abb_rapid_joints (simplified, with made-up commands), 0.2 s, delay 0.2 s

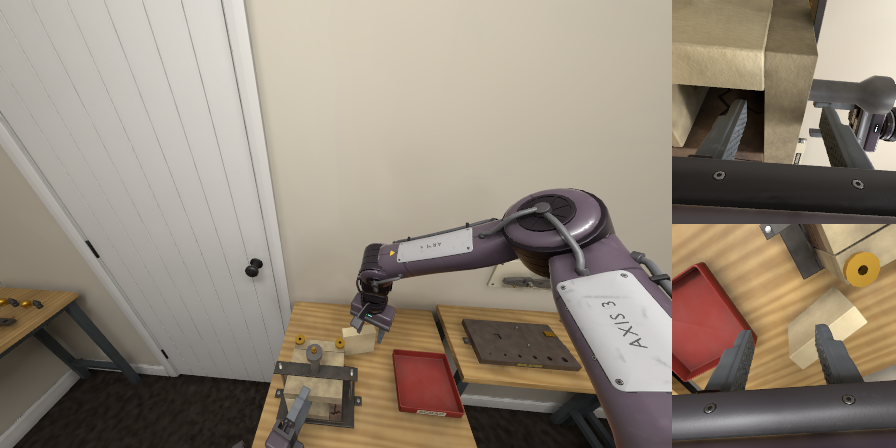R joints 109 18 -138 87 -49 20 -166, 531 -146 213, 0 0 -100, 58 81 0, 52. L joints 22 36 -105 87 68 3 -46, 417 41 138, 86 -51 0, 0 0 100, 62. Torso joints 901. Base. Camera 145 -9 816, 86 -9 -51, -10 -99 0
T_ROB_R: MoveAbsJ [109.5,18.4,-138.1,87.4,-48.7,20.2,-165.8], v10, fine, tool0;
T_ROB_R: g_MoveTo 51.7;
T_ROB_L: MoveAbsJ [22.5,35.8,-104.7,87.0,67.8,3.0,-46.0], v10, fine, tool0;
T_ROB_L: g_MoveTo 61.8;
Set_torso [900.7];
Set_base [0.0,0.0,0.0];

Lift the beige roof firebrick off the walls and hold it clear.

T_ROB_R: MoveAbsJ [109.5,18.4,-138.1,87.6,-48.8,20.1,-165.8], v10, fine, tool0;
T_ROB_L: MoveAbsJ [24.1,33.6,-103.0,84.4,64.7,2.2,-44.7], v60, fine, tool0;
Set_base [-0.1,-0.2,0.0];
